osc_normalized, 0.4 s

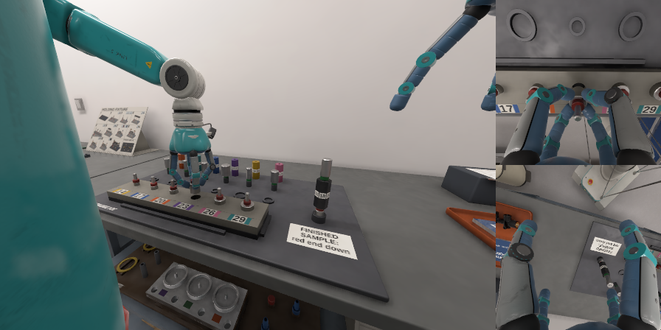R 416 45 1094, 0 0 -100, 0 100 0, 126, tips 0 -73 123, 72 0 123, 0 72 123, -72 0 123. L 270 425 926, -1 -1 -100, 97 -26 -1, 17, tips 0 15 122, 16 0 121, 0 -15 121, -15 0 122. Base. Head 50 18. Camera 136 72 1081, 61 73 -30, 77 -64 0

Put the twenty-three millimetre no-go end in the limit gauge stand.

[0.000, 0.000, 0.000, 0.000, 0.000, 0.000, -1.00, 0.000, 0.000, 0.000, 0.000, 0.000, 0.000, 0.000, 0.000, 0.000, 0.000, 0.000, 0.000, -0.006, -0.006, -0.056, 0.000, 0.000, 0.000, 0.96, 0.000, 0.006, 0.006, 0.000, 0.000, 0.000, 0.000, 0.000, 0.000, -0.006, 0.006, 0.006, 0.000, 0.000, 0.000, 0.000, 0.000]
